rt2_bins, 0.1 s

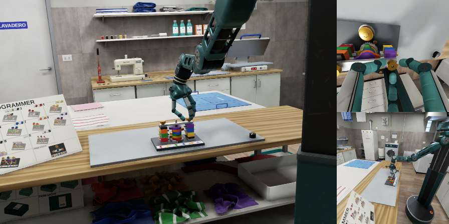R 447 -376 135, -28 -8 -96, -92 -27 29, 35, tips 0 -26 152, 22 13 152, -22 13 152. Base. Camera -143 789 473, 50 -83 -23, -86 -50 -5

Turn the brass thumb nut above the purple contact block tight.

0 128 128 128 128 128 171 195 128 129 128 128 128 128 128 128 128 128 128 128
